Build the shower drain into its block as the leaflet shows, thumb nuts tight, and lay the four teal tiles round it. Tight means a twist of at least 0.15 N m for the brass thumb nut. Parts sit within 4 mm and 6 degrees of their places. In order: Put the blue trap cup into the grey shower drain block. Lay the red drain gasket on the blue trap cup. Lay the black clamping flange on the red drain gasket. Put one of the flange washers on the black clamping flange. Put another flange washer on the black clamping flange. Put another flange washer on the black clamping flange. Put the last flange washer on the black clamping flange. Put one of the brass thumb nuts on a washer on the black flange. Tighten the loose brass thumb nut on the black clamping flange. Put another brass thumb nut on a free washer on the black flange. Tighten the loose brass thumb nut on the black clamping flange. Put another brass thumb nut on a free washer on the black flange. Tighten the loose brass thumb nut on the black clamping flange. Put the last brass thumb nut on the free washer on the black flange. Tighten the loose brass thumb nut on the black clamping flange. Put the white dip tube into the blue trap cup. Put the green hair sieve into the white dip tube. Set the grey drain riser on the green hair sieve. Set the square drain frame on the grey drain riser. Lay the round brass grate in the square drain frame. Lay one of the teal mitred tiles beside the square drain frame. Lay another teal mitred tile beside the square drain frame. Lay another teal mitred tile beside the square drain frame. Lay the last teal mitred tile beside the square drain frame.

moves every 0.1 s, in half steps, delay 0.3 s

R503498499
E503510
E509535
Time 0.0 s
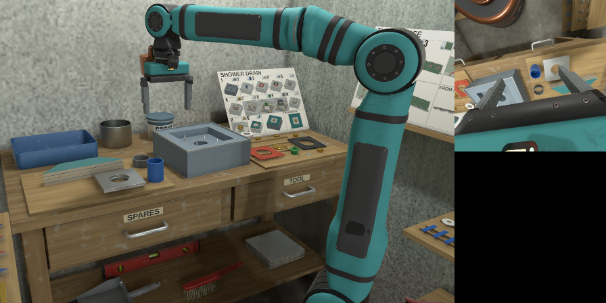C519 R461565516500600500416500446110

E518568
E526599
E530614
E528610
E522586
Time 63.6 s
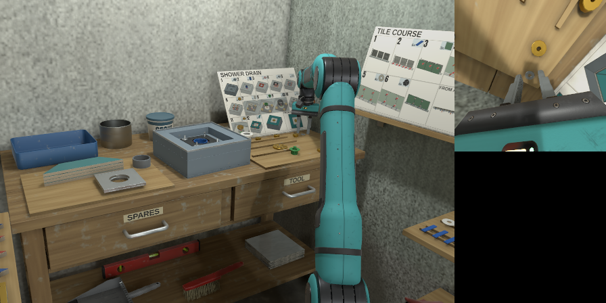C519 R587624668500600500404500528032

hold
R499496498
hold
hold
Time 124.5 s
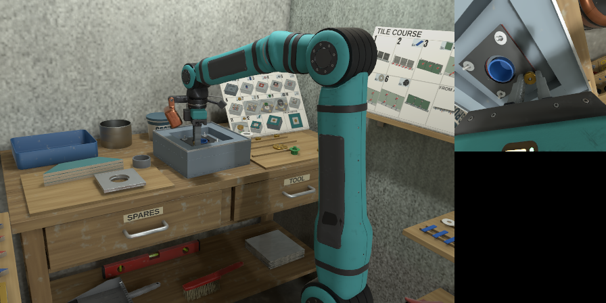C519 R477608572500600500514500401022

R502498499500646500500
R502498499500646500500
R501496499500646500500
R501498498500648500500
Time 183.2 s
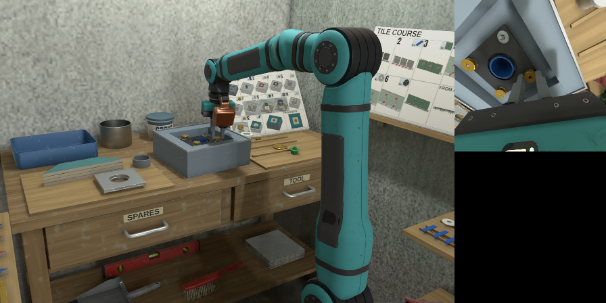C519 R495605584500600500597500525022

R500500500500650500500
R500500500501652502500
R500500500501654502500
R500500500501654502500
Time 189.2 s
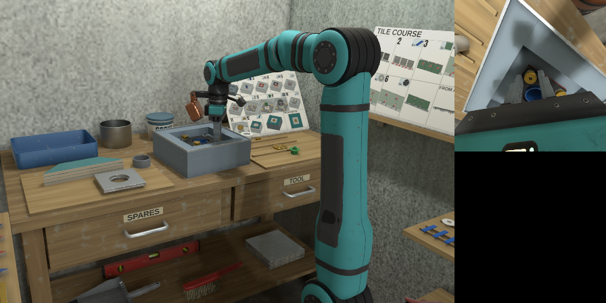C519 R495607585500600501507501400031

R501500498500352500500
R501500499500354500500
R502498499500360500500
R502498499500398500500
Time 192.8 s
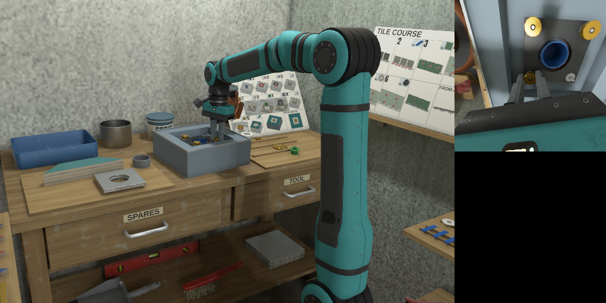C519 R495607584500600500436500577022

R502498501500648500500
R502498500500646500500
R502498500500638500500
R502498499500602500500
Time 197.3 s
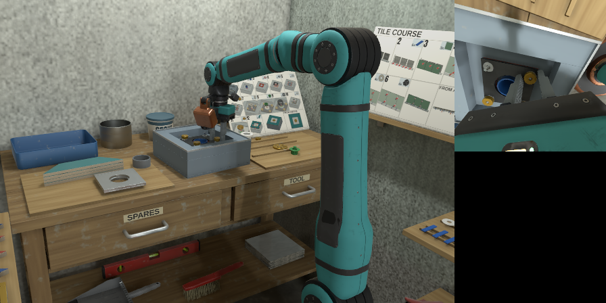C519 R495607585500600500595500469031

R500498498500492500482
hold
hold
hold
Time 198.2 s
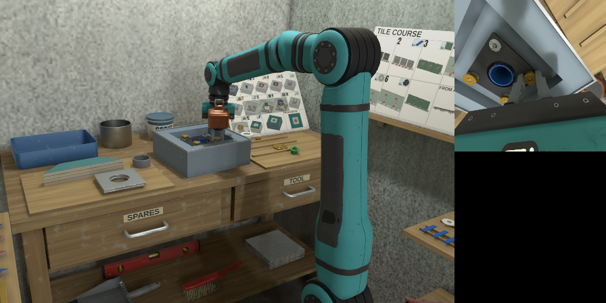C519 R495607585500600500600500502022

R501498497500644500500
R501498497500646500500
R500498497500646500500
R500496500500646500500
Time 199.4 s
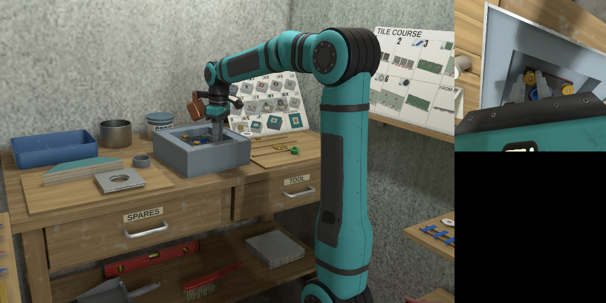C519 R495608584500600500445500416022

R500498500502646501500
R500498500502646501500
R500498500502646500500
R500498500502646500500
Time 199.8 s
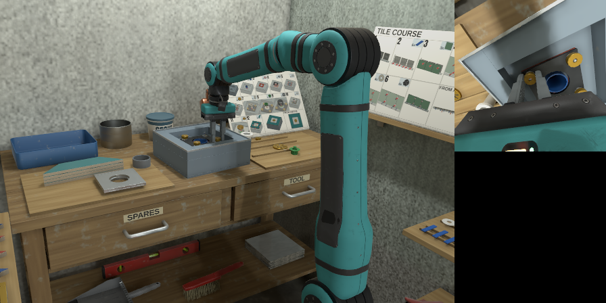C519 R495608584500600500402500480022

R500498500502646499500
R501498502500648500500
R501498502500648500500
R502498501500648500500
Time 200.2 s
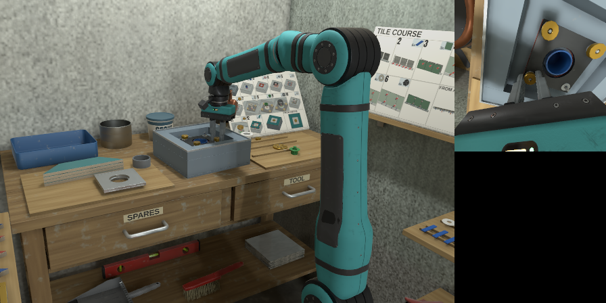C519 R495608584500600500416500555022

R502498501500646500500
R502498501500646500500
R502498500500646500500
R502498500500640500500
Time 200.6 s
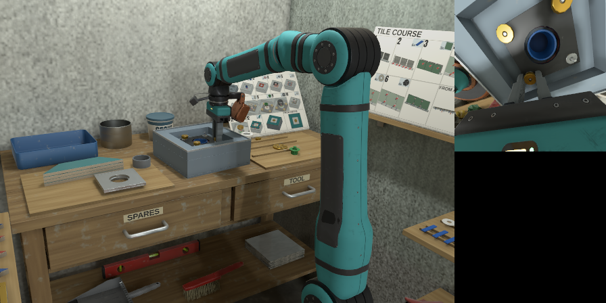C519 R494608584500600500471500596022

R502498499500604500500
hold
hold
hold
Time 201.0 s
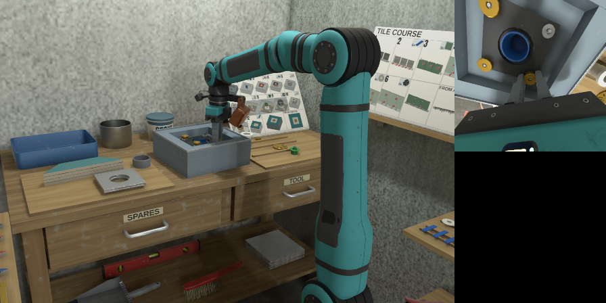C519 R494608585500600500554500584022

hold
hold
R501496499500500500514
R501496499500500500509
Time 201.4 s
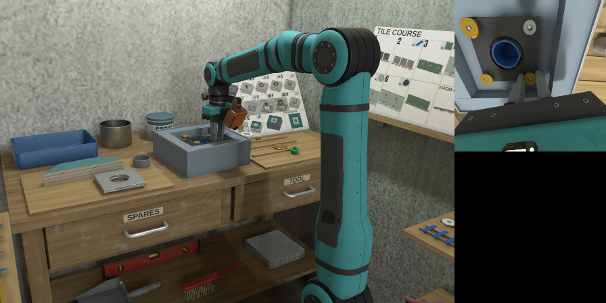C519 R495608585500600500568500574022

hold
hold
R501498499500494500500
R501498499500456500500
R501498499500414500500
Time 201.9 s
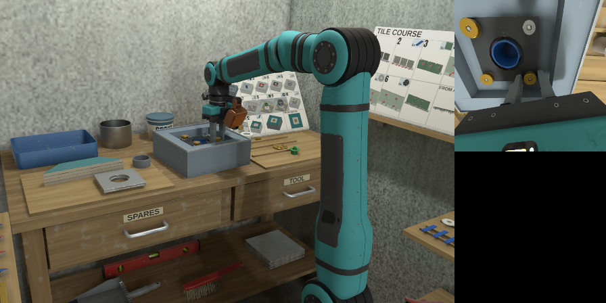C519 R495608585500600500568500574031

R500498497500378500500
R501498497500362500500
R499498498500356500500
R500498498500354500500
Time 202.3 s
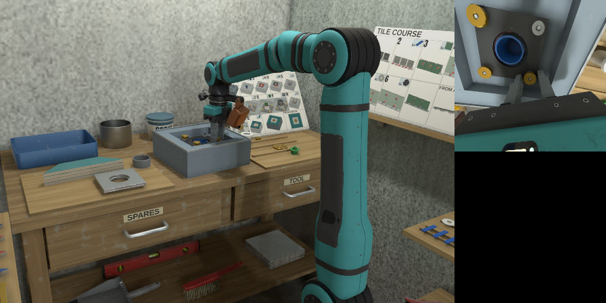C519 R495608585500600500547500588031

R500498498500354500500
R502498498502354500500
R503498499502354501500
R501496498502354501500
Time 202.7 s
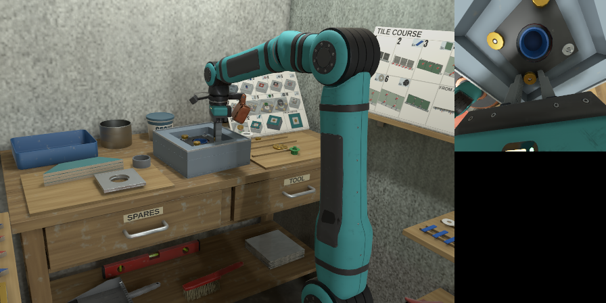C519 R494608585500600500464500593031

R501496499500354500500
R502498499500354500500
R502498499500354500500
R502498498500354500500
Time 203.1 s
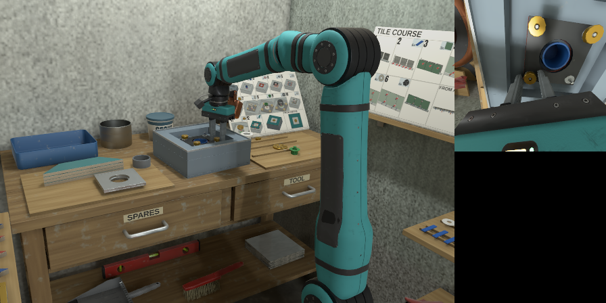C519 R495608585500600500408500540031

R500498498500354500500
R500498498500354500500
R501498498500354500500
R501498498500354500500
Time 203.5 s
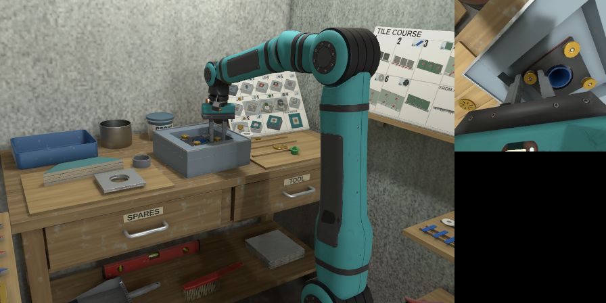C519 R495608585500600500407500464031

R501496499500352500500
R502496499500352500500
R502498499500352500500
R500498500500354500500
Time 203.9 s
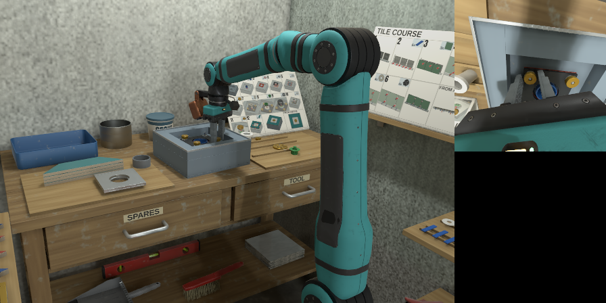C519 R495608585500600500459500409031

R500498500500354500500
R500498498500354500500
R501498498498354499500
R501498498498354499500
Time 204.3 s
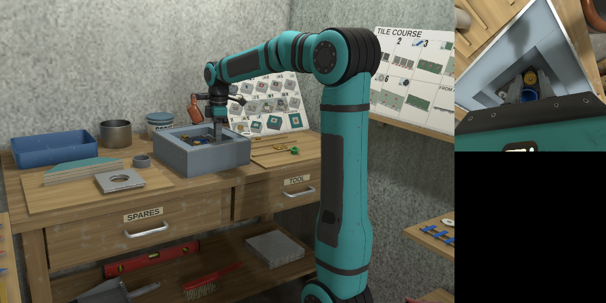C519 R495608585500600501536501407031

R501498499499354499500
R502498499500360500500
R501498497500398500500
R500498498500440500500
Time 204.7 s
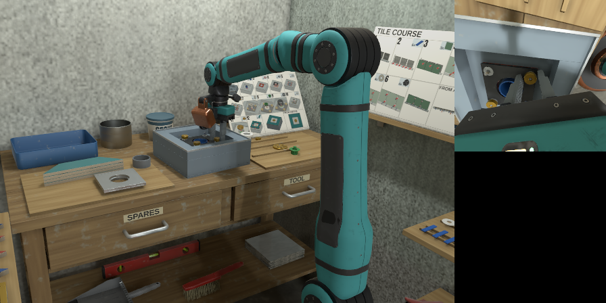C519 R495608585500600500591500460031

R500498498
R500498500500492500482
hold
hold
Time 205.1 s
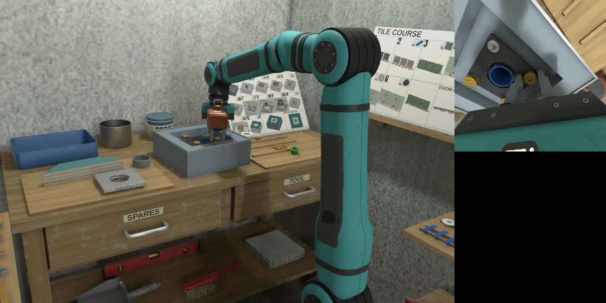C519 R495608585500600500600500502031

hold
R500496498500508500500
R500496498500544500500
R500496498500586500500
R500496498500620500500
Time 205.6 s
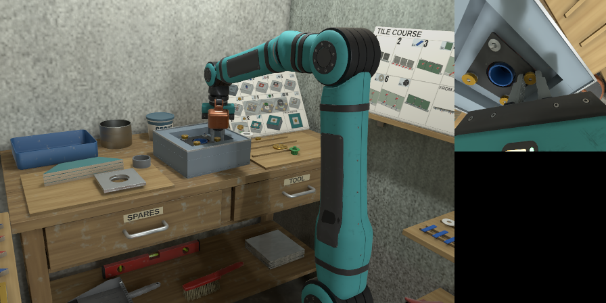C519 R495608585500600500600500504022

R500496498500638500500
R502496499500644500500
R502496499500646500500
R500496500500646500500
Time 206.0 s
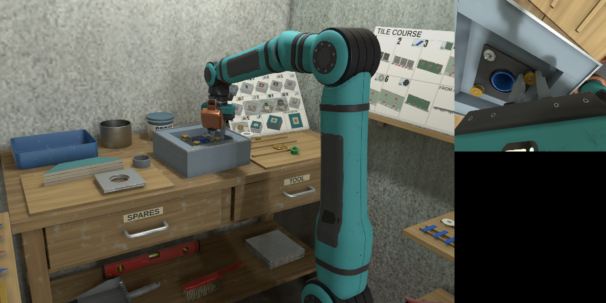C519 R495608585500600500595500470022

R500496500500646500500
R500496500500646500500
R500496500502646501500
R500496500502646500500
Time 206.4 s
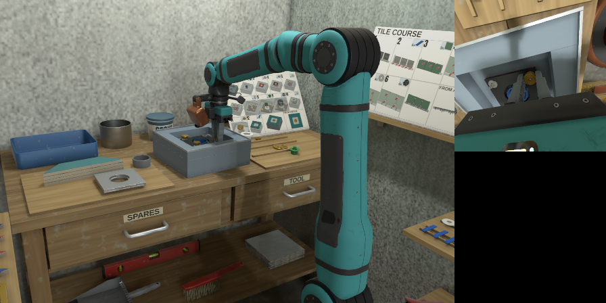C519 R495608585500600500548500412022

R500496500502646500500
R500496500502648499500
R500496500502648499500
R500496500503648500500
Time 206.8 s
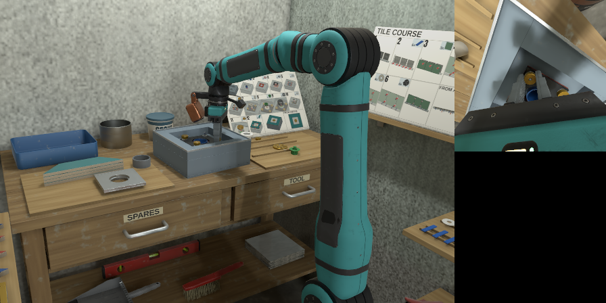C519 R495608584500600500463500407022

R500496500502646501500
R500496500502646501500
R500496500502646501500
R500496500500646500500
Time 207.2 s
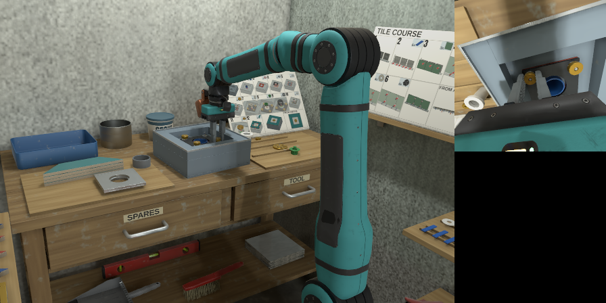C519 R495608584500600500412500453022

R500496500500646500500
R500496500500646500500
R500496500500646500500
R500496500500648500500
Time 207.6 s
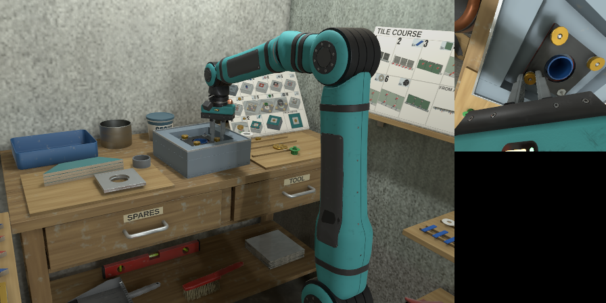C519 R495608584500600500407500538022

R500496500500648500500
R502496501500648500500
R502496501500646500500
R502496500500646500500
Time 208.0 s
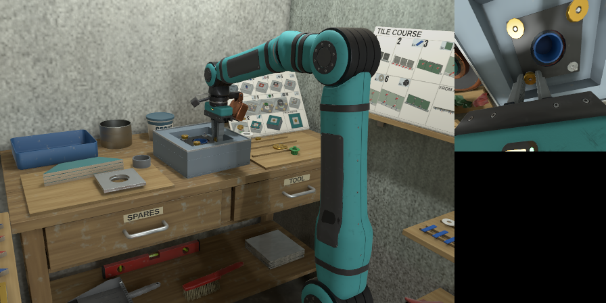C519 R495608584500600500461500592022

R502496500500638500500
R502496499500602500500
R502496499500560500500
hold
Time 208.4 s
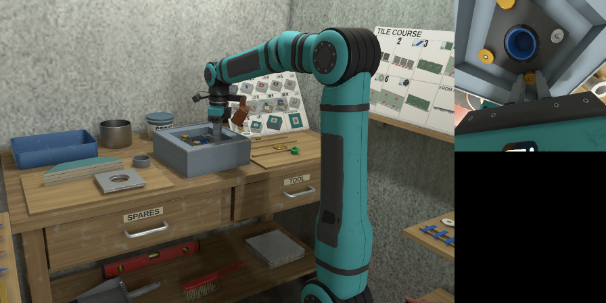C519 R495608585500600500538500593022

hold
hold
hold
R501496499500500500515
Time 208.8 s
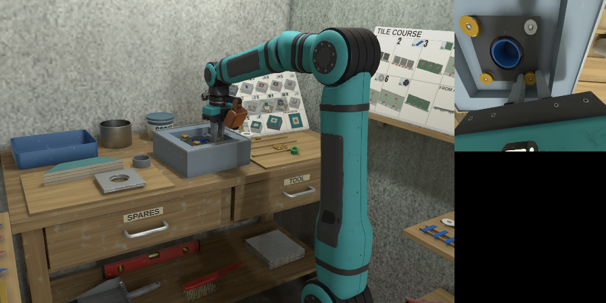C519 R495608585500600500567500574022

R501496499500500500509
hold
hold
R500498500500494500500
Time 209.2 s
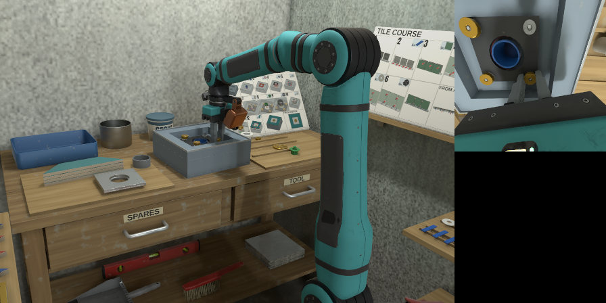C519 R495608585500600500568500574035

R501498499500458500500
R501498499500414500500
R500498497500378500500
R501498497500362500500
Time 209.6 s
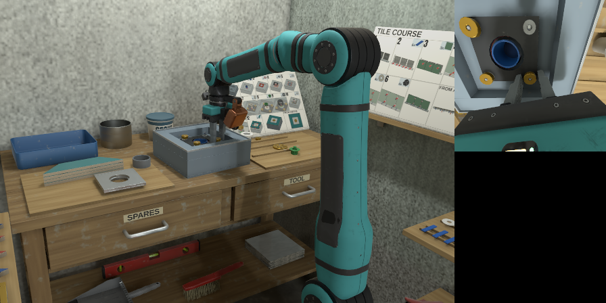C519 R495608585500600500564500577031

R499498498500356500500
R500498498500354500500
R500498498502354500500
R502498498502354500500
